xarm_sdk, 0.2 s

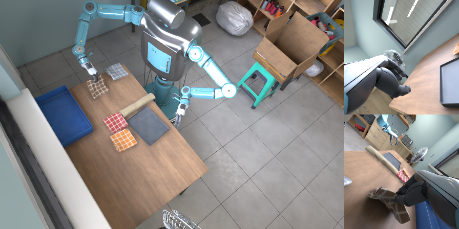R 510 -249 103, 7 24 -97, 27 93 25, 0, tips 14 36 125, 21 49 125, 4 50 125. L 426 379 114, 59 26 -77, -70 -31 -64, 28, tips 15 -25 125, 21 -68 125, 4 -68 125. Base. Camera 1124 619 1505, -46 -19 -87, -59 80 13
right.set_servo_cartesian([509.8, -249.4, 102.8, 165.5, 0.0, 163.9])
right.set_gripper_position(0)
right.move_thumb(13.9, 36.3, 125.5)
right.move_index(20.8, 49.1, 125.1)
right.move_middle(4.3, 50.0, 125.0)
left.set_servo_cartesian([426.4, 378.7, 113.7, -140.1, -0.1, -66.2])
left.set_gripper_position(247)
left.move_thumb(14.6, -25.4, 124.5)
left.move_index(20.9, -68.2, 125.1)
left.move_middle(4.2, -68.4, 125.2)
base.move(0.0, 0.0, 0.0)

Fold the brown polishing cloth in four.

right.set_servo_cartesian([502.3, -270.6, 96.1, 161.4, -0.1, 164.4])
right.move_thumb(17.6, 62.6, 115.5)
right.move_index(19.3, 34.5, 118.7)
right.move_middle(4.7, 43.9, 121.8)
left.set_gripper_position(249)
left.move_thumb(14.8, -24.8, 124.5)
left.move_index(20.8, -68.3, 125.1)
left.move_middle(4.2, -68.5, 125.1)
base.move(-0.1, 0.0, 0.0)
